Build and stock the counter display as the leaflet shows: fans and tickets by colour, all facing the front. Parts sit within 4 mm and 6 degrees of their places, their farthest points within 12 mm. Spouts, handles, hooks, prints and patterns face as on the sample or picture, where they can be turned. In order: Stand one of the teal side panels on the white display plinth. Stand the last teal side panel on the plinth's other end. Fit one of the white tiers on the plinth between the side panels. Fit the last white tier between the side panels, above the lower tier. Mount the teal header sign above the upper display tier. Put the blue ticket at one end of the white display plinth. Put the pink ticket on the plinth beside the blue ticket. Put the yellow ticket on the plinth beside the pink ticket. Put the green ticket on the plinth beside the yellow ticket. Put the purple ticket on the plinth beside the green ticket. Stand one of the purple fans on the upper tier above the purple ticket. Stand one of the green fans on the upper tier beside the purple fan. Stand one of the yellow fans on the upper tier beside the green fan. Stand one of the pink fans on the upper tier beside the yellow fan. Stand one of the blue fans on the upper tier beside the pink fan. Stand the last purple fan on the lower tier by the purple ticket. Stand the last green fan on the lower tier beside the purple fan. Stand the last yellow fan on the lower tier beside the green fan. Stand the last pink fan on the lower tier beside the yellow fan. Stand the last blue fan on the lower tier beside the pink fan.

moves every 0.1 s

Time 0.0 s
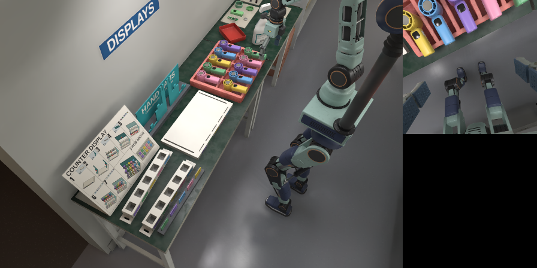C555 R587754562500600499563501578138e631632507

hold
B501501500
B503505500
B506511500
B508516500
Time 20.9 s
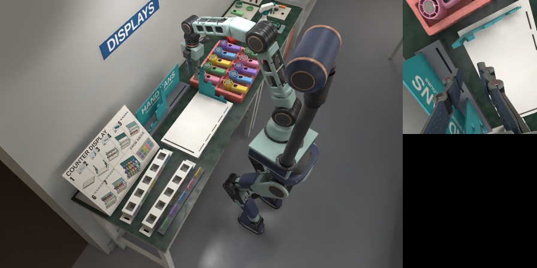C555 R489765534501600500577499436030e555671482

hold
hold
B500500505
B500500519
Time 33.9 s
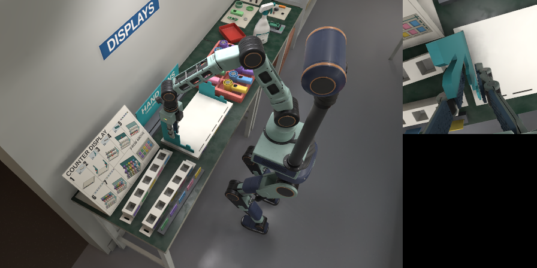C555 R468787457500600500548500588022e544674463

R500470500
R501467500
R500467499501501500500
R500470494500506500500
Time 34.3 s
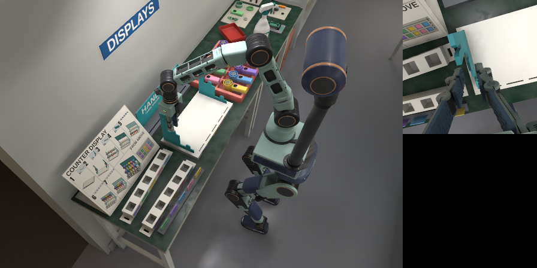C555 R468772457499600500548500588022e550671462

R499475487500511500500
R499488479500516500500
R498502472500518500500
R498512470500519499500
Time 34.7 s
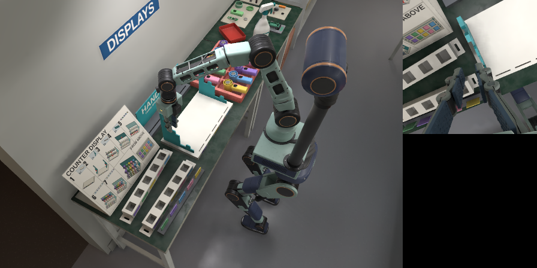C555 R467767449499600500566500575022e551670459

R498515470500519500540
R499517471499519500540
R499517472499519501540
R498516472499519501539
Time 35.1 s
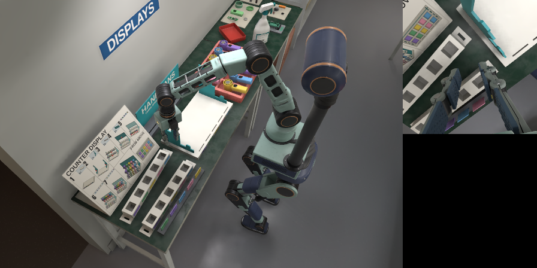C555 R467773438500600500582500557035e547672454

R498516471500520500500
R498515471500520500500
R498515471500519501500
R498513470499519501500
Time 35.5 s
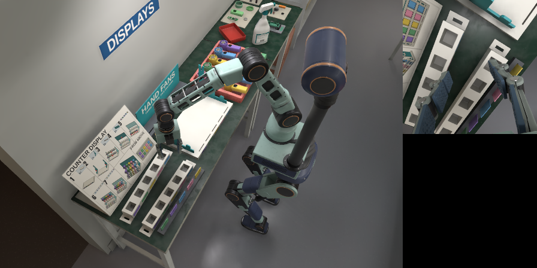C555 R466779426500600501595500530068e543675447

R498512470499519500500
R498511471499519500500
R498511470500519500500
R498510469500519501500
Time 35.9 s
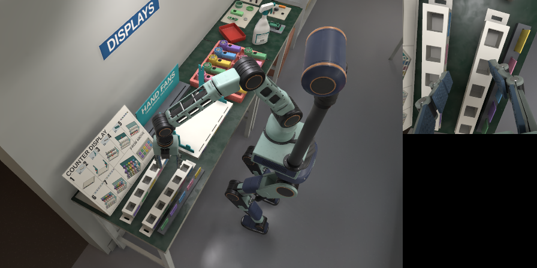C555 R465785411500600500600500497068e540679440

R498510469499518501500
R498509470499518501500
R497510470500519500500
R498511471500518500500
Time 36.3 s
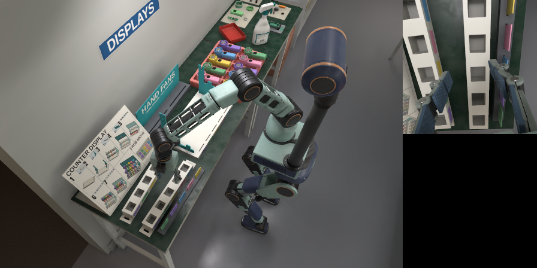C555 R464790397500600500595500469068e537684431

R498513475500516500500
R499513483499511501500
R499513490499506501500
R500508496
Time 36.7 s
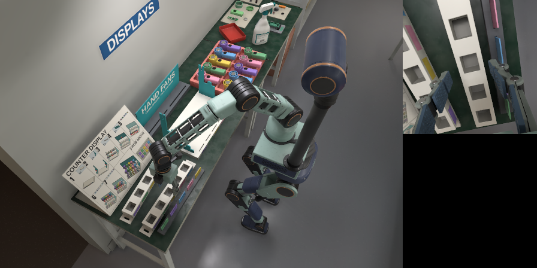C555 R464795390500600500588500453068e535689425

hold
hold
hold
R501505501500500500492
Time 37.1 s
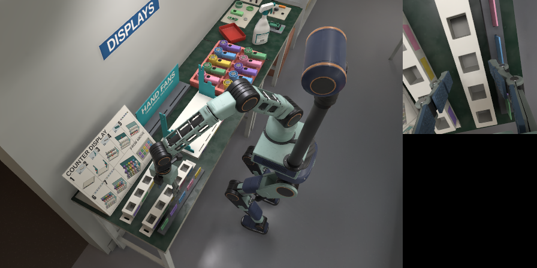C555 R464796389500600500588500453068e535689425

R501511502
R502519503
R502525503500501500500
R501524502
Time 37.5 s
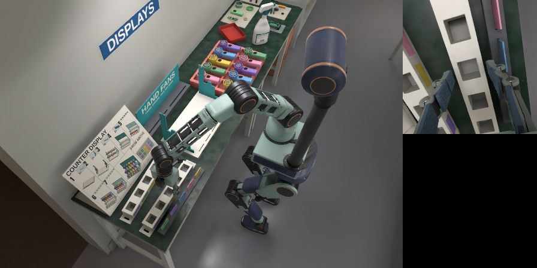C555 R465803390500600500588500452060e533691425

R500520501e492508501
R500515501e493506501
R500512501
R501506499
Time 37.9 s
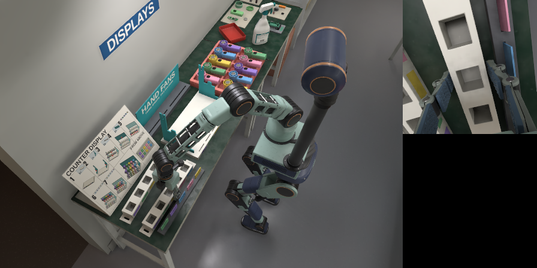C555 R465810391500600500588500452060e531694424

R501502499
hold
R500500500500500499482
hold
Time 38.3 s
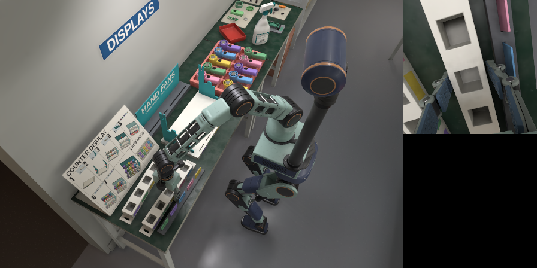C555 R465811391500600500588500452059e531694424

R500500500500500500500
hold
hold
hold
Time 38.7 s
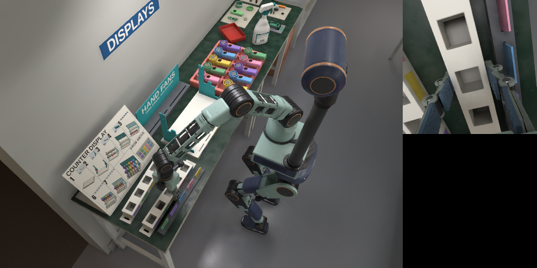C555 R465811391500600500588500452053e531694424

R500493500
R501484500
R504470503
R509459508
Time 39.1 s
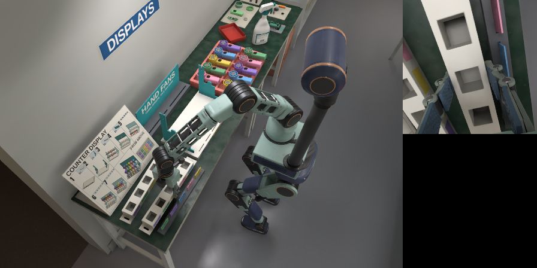C555 R466802391500600500588500452053e533691426

R517458518
R525465528
R529475537
R530483543
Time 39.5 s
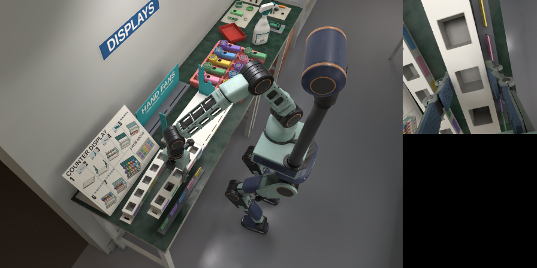C555 R475790402499600500588501452053e546677434

R528491546
R526495548
R524497550
R523499551
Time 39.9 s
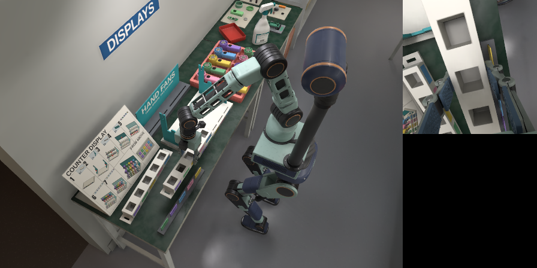C555 R487787423499600499588500452053e557668445

R521501551501500500500
R520502552
R519502552502500501500
R518502553
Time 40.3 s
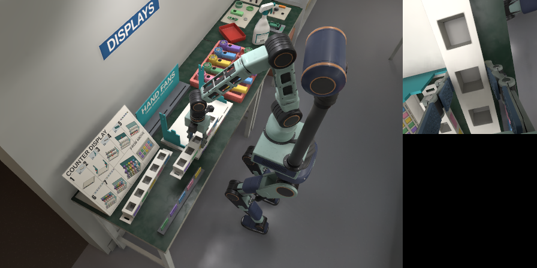C555 R496788448498600500588502452053e566664453

R516502552502500501500
R515503553502500501500
R514503554502500501500
R513502553502501501500
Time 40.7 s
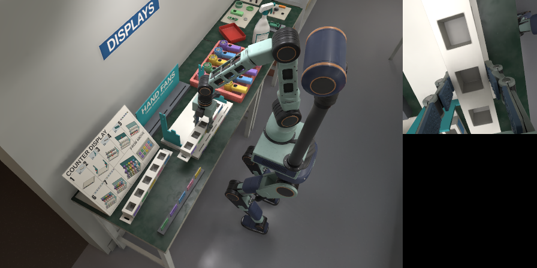C555 R502789468496600502588504452053e571663458

R510502550502501501500
R509502547502500501500
R505503533
R502503519
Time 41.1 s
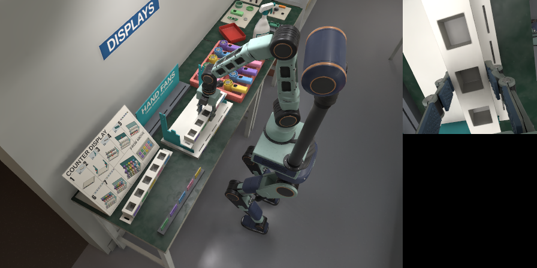C555 R506791487494600503588507452053e571663462

R500502508
R500500503
hold
hold
R501501498499500499500
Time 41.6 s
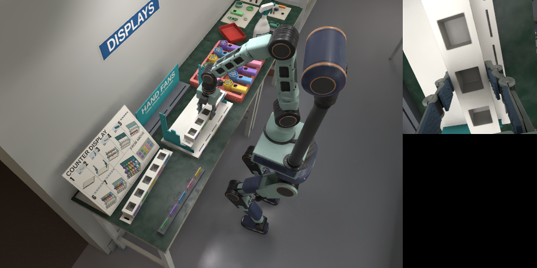C555 R506791490494600504588507452053e570663462

R501502496498500497500
R501503497498500496500
R501503498498500497500
R501505499498500498500
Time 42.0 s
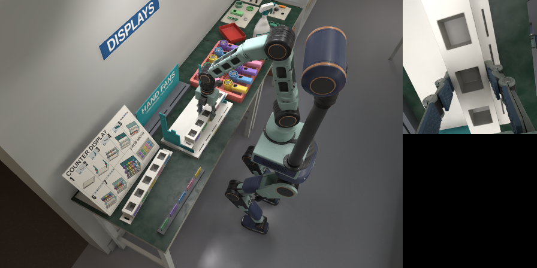C555 R506793488499600501588501452053e567664463

R500506500
R500507500
R500508500
R500512500
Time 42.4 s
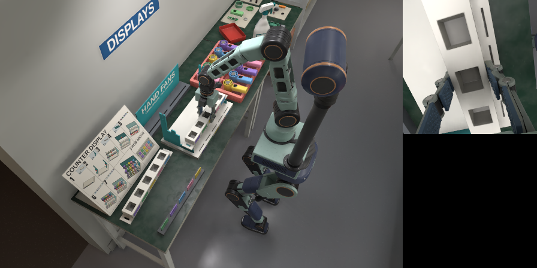C555 R506796488500600500588500452053e564665463

R500515500
R501516499
R501513500
R500512499
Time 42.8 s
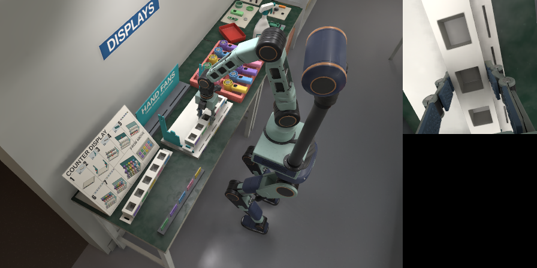C555 R506801489500600500587500451053e560666464

R500513500
hold
hold
R501510499
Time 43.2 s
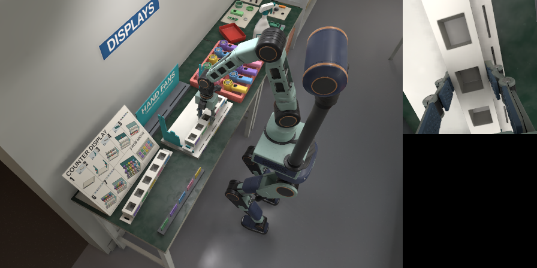C555 R506801488500600500587500451053e559666464

R501507499
R501503499
R501501499500499500515
hold
R501500499
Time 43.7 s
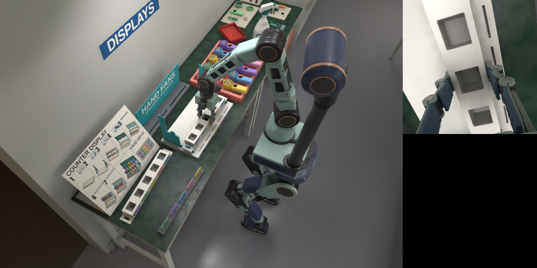C555 R506801488500600500587500451053e560666464

hold
hold
R499500500
hold
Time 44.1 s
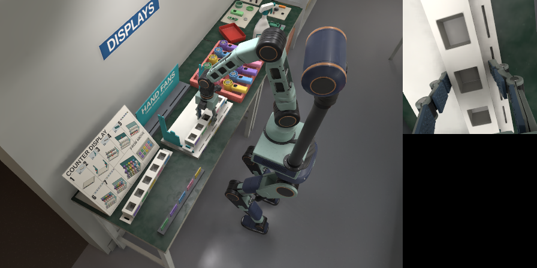C555 R506801488500600500588500452068e560666464

hold
hold
R500493500
R500485500
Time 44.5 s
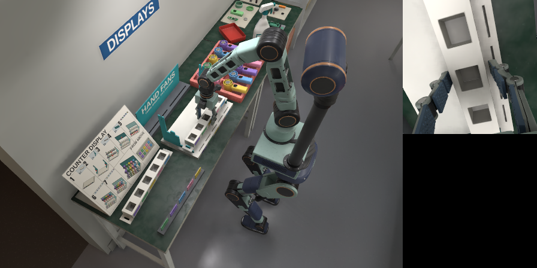C555 R506799488500600500588500452068e561666463

R501477500
R500472499
R495473491
R491479481
